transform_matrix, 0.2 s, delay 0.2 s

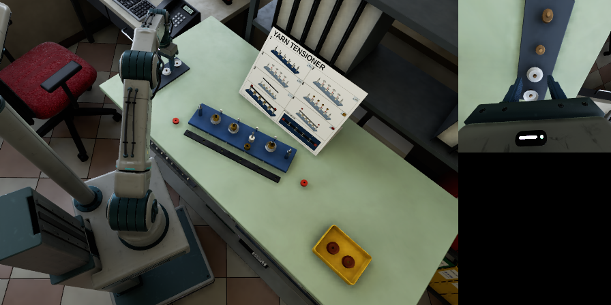R 350 601 58, 0 -1 -100, -60 80 -1, 52. Base. Camera 145 -299 1040, 25 38 -89, 90 -42 7
matrix: -0.800 -0.601 -0.002 0.350 -0.601 0.799 -0.011 0.601 0.008 -0.007 -1.000 0.058; gripper: 0.052
base: 0.000 0.000 0.000

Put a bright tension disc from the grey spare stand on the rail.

matrix: -0.796 -0.605 0.001 0.350 -0.605 0.796 -0.002 0.602 0.000 -0.002 -1.000 0.051
base: 0.000 0.000 -0.001
